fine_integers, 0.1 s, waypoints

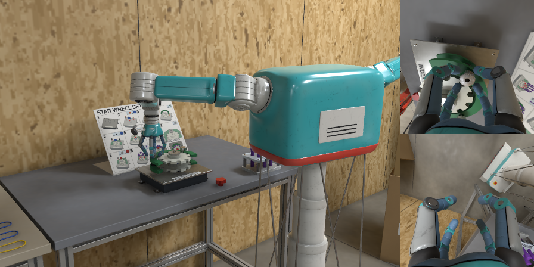R 280 -402 1002, 0 -1 -100, 20 98 -1, 56, tips 0 -35 123, 34 0 123, 0 35 123, -34 0 123. L 445 437 974, -1 0 -100, 47 88 0, 37, tips 0 25 123, 25 0 123, 0 -25 123, -25 0 123. Base. Camera -1125 1016 1494, 86 -44 -25, -45 -89 0
28032,-40241,100159,-3128,-31233,168,5588,0,-3477,12336,3450,0,12306,0,3451,12312,-3438,0,12345,44496,43716,97412,-7552,-30440,37,3663,0,2471,12288,2512,0,12277,0,-2532,12301,-2491,0,12275,0,0,0

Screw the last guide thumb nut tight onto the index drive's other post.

28089,-40254,100087,-3259,-31224,171,5544,0,-3475,12341,3461,0,12312,0,3388,12316,-3428,0,12351,44482,43824,97406,-2997,-31182,-4,3678,0,2464,12283,2480,0,12273,0,-2416,12255,-2331,0,12272,-13,1,0
